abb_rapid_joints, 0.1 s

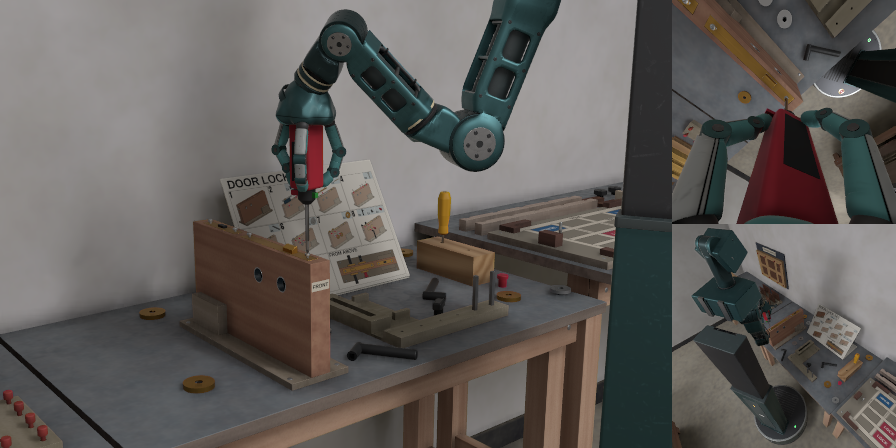R joints -34 13 123 -30 -103 -148, 415 163 342, 2 0 -100, -97 22 -2, 39, tips 0 -24 151, 27 16 151, -24 14 151. Torso joints 838. Base. Camera -189 1386 592, 40 -89 -23, -91 -41 0
MoveAbsJ [-34.5,12.7,123.4,-29.7,-103.2,-148.0], vmax, fine, tool0;
g_MoveTo 38.8;
Set_thumb [0.0,-24.1,150.9];
Set_index [27.1,15.7,151.1];
Set_middle [-24.0,13.8,151.3];
Set_torso [837.5];
Set_base [0.0,0.0,0.0];

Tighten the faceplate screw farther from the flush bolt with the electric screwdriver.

MoveAbsJ [-34.4,12.0,122.0,-29.3,-101.6,-147.1], vmax, fine, tool0;
g_MoveTo 23.8;
Set_thumb [-1.0,15.8,122.9];
Set_index [-23.9,-10.4,105.2];
Set_middle [25.2,-14.7,102.2];
Set_base [0.1,0.0,0.0];
